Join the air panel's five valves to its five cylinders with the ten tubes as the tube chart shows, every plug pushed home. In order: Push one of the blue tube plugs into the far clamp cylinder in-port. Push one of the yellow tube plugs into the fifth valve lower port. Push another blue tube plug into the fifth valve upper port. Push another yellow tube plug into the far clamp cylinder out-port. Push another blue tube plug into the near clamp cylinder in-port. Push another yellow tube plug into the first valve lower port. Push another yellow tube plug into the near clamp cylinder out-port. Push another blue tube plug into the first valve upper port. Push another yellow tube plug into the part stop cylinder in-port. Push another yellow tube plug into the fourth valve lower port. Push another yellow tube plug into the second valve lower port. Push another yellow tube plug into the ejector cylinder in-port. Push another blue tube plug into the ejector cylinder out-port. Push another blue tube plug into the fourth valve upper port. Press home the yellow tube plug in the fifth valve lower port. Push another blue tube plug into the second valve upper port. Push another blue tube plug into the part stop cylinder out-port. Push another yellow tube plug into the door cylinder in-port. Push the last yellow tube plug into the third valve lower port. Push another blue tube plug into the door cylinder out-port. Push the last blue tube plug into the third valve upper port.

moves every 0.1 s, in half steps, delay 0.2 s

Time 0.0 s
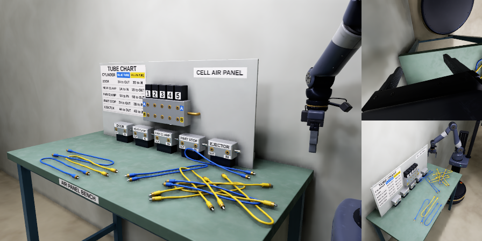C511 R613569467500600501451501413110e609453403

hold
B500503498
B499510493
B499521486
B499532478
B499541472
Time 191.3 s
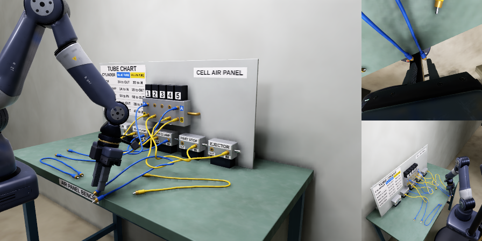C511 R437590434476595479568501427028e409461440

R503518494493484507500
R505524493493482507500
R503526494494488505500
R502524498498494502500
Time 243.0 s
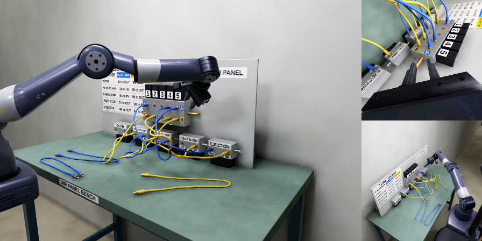C511 R508536510477558579447425540030e438496448

hold
hold
hold
R498500500
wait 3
R491496491
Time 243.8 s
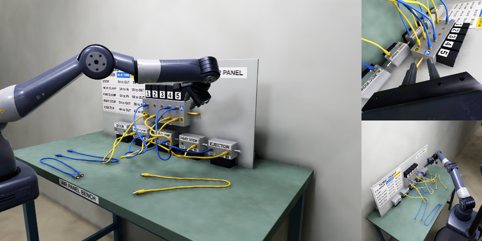C511 R508536510477557579447425540030e438497448

R484494482
R477490472
R472490469
R474490469
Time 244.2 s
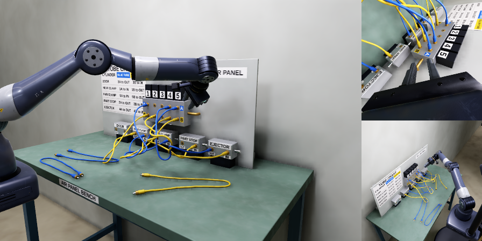C511 R506536508477557579447425540030e437494447

R482494478
R489496489
hold
R498498498
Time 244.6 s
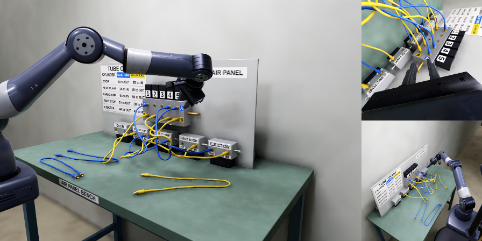C511 R502535502477557579447425540030e433486444

hold
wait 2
B500503500
B500512500
B500525500
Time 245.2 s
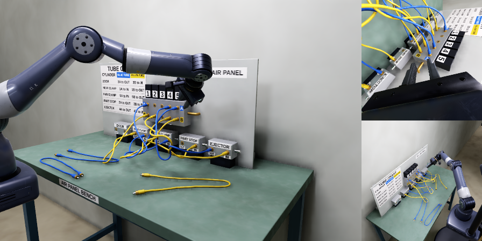C511 R502535502477557579447425540030e433485443

B500538500
B500547500
B500556500
B500560500
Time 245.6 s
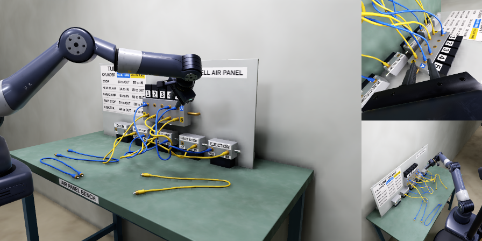C511 R492535510477557579447425540030e425485449

B500562500
B499563500
B499558500
B500553500
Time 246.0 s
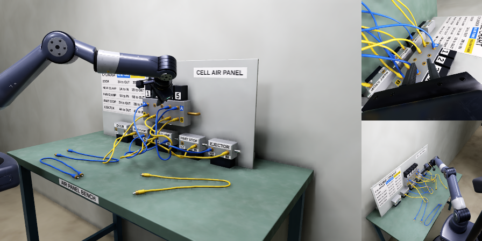C511 R471535526477557579447425540030e405485465

B500542500
R502500498502500500500 B500532500
B500519500
hold
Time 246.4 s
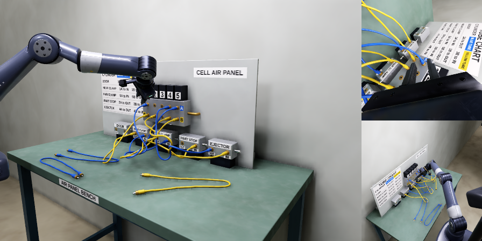C511 R455535540477558579447425540030e387485479

hold
hold
hold
hold
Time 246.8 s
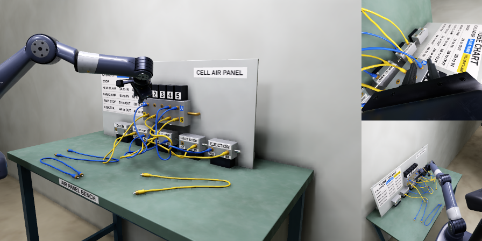C511 R453535541478557579447425539030e383485482

hold
R495498494498506498500
R491500487493516495500
R481502474489528491500
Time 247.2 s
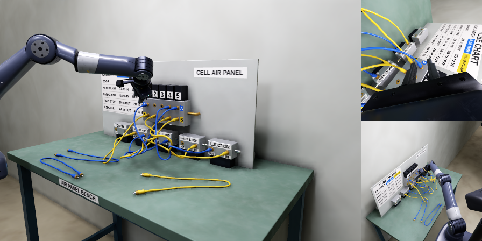C511 R453535541478557579447425540030e383485482

R474508463485538490500
R467518451477550488500
R462526444473556489500
R459534440471558491500
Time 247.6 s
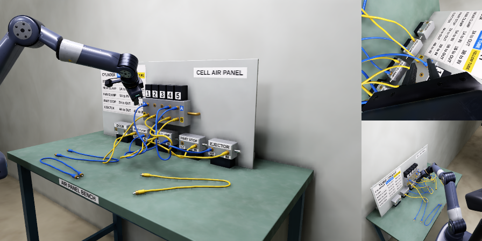C511 R449536535501565576455432558030e372471480

R459538436471560493500
R459542434470562497500
R459542436470560499500
R462540442472554501500
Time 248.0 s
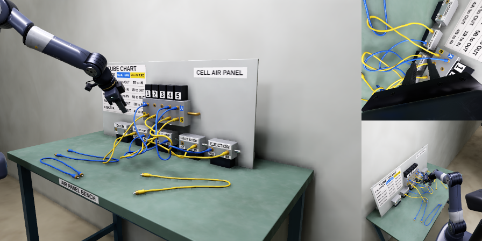C511 R440544522534578553483449585030e351455478

R464534450476548503500
R464534450476548505500
R465534452479546506500
R464536450479546506500
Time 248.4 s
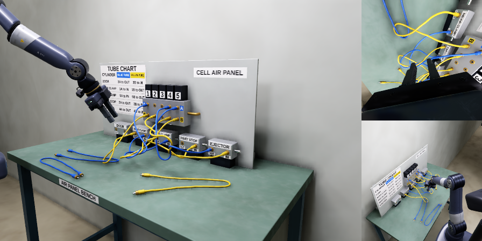C511 R432552510548585521520466592030e340450479

R460542444477552509500
R453544439475558511500
R447552433477558513500
R443558434479552512500
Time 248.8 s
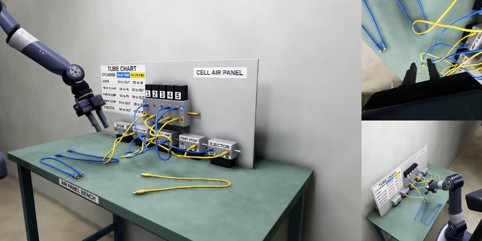C511 R423561498544589489554483582030e339450482

R445566438485538512500
R448574443491526509500
R459576456494516505500
R473568473
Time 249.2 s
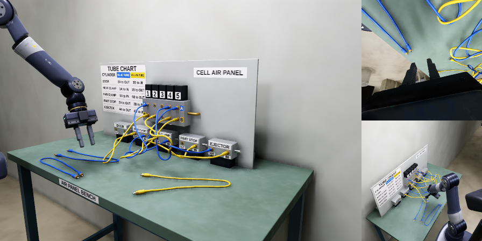C511 R412574485529589465579498561030e346454486

R484550486
R493530493
R498516498
hold
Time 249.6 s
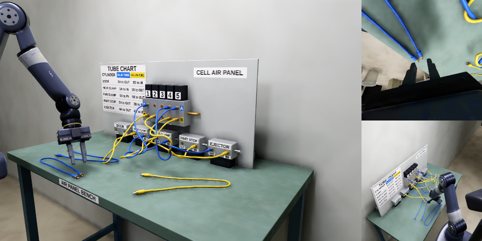C511 R407588480526589463582500557030e355459488

hold
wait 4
R502500498
hold
hold
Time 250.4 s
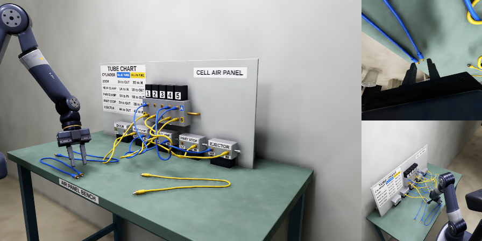C511 R406589480526589463582500557030e357460489

hold
R502508498500494500492
R506518495500488500500
R507530493500486502500
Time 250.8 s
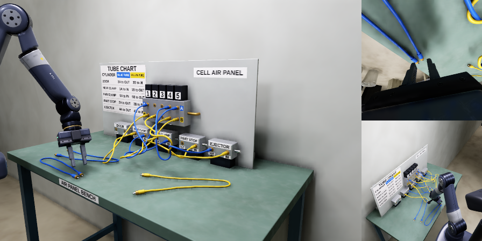C511 R407589480527589463582500558029e357460489

R505536493502488502500
R504532496502492500500
R500522498
hold
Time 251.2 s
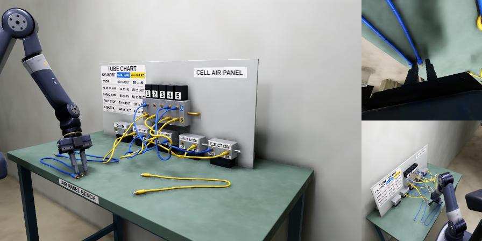C511 R408596478529589466576500565022e362464489

R498504498
hold
hold
R498504498500502500478
hold
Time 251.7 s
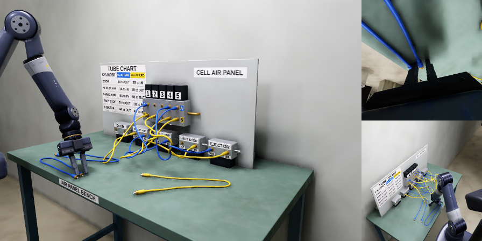C511 R409597478530589466575500566022e364465489

hold
hold
hold
hold
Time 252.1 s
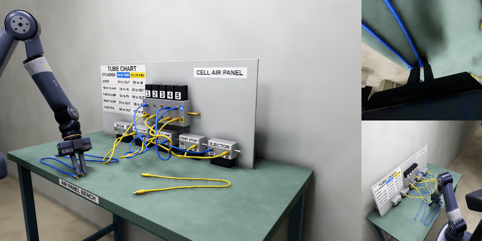C511 R408597478530589466576499565012e364465489

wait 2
R500492498
R500478500
R501452506500496500500
R500430514500490500500
R499414528500480500500
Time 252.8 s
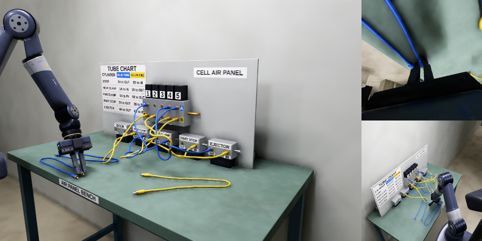C511 R408595478530589466576500565012e362464489

R501402542500468500500
R500402560500456500500
R500410574500448502500
R499422581500444502500
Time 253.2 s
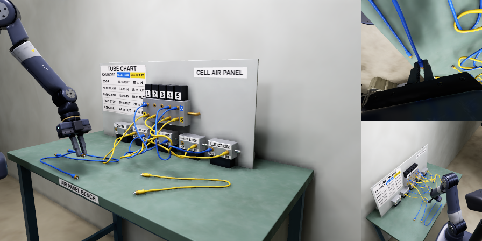C511 R409577484535589471565500576012e346454485

R501428584500442500500
R499430589500444500500
R501434588502446502500
R513436585502448502500
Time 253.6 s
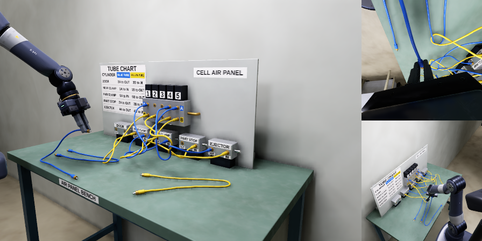C511 R409559502543589486529500596012e330447482

R528440577500452500500
R553452565500454500500
R576462556500450502500
R593470542502446502500
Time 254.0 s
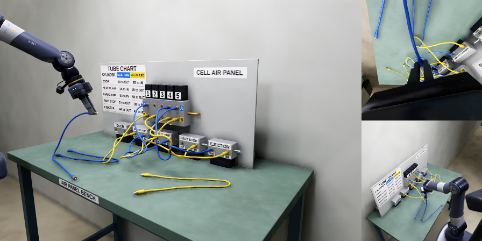C511 R411545520545589503492500600012e325446481

R602474535502442500500
R610476534502440498500
R610478534500442498500
R602482531500452498500
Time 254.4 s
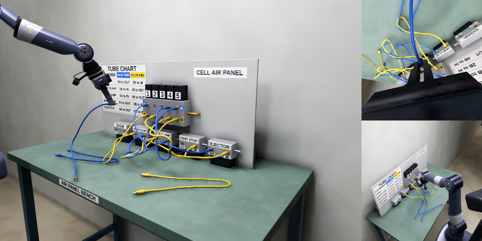C511 R430538530539590521454499589012e338450485

R596488532500462498500
R580504532502476498500
R562520530502488500500
R541532526500496500500
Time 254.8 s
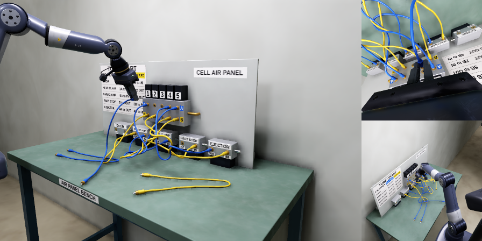C511 R453534537529590533425500566012e358462489

R524534522
R512526517
R505516510
R500508504
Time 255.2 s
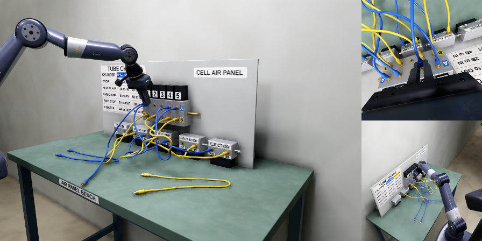C511 R463541543527590535422500562012e369472494

hold
R498498498
hold
hold
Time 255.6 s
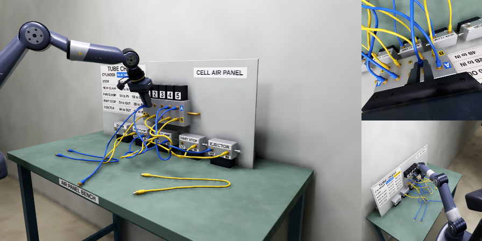C511 R464543545527590535422500562012e371473495

hold
hold
R496496496
hold
